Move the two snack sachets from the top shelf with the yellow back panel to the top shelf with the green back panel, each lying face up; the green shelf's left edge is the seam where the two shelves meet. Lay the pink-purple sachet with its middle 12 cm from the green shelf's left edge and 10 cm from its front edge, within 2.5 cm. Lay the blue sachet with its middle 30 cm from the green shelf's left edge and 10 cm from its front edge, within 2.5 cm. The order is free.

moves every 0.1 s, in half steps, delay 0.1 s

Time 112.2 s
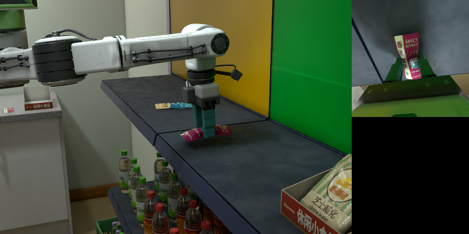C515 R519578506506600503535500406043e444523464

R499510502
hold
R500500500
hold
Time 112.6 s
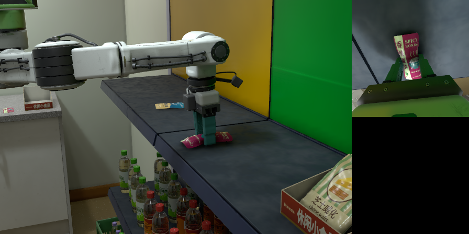C515 R519580506506600502535500406043e444524464

hold
hold
R500500500500502500523
R500502500
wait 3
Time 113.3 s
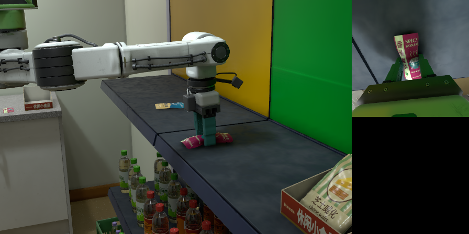C515 R519580506506600502534500406043e444524464

hold
hold
hold
hold
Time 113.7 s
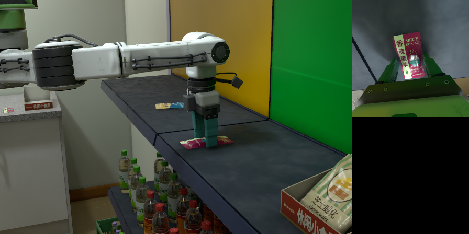C515 R519580506506600502534500406066e444524464

R500488500500500500528
R499472502
R498448506500500497500
R495434516501502496500
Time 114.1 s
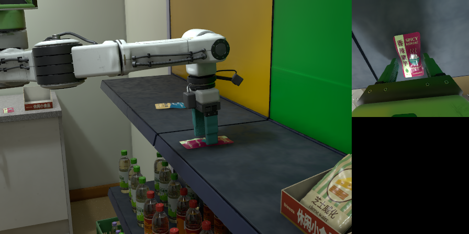C515 R519578506506600502534500406066e444523464

R484444546503504490500
R475468577504506485500
R469486595504506482500
R468496599505508481500
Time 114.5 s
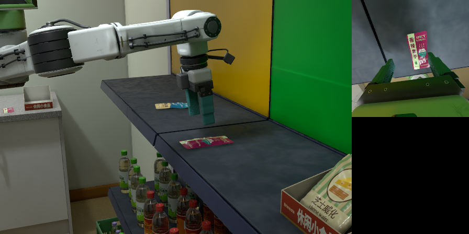C515 R515567518515599504531499405094e442516465

R467500601505508481500
R467500601505508481500
R468500599505508481500e526490525
R467500598505508481500
